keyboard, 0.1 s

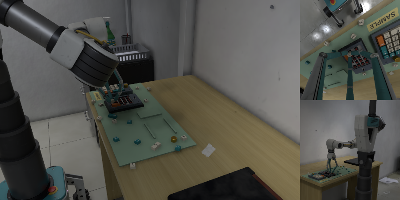R -171 479 921, 13 99 -9, 63 -1 78, 12, tips 0 -14 199, 9 5 199, -12 7 199. Base. Camera 528, -1 47 88, 100 2 0

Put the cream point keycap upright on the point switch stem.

> f2 x12
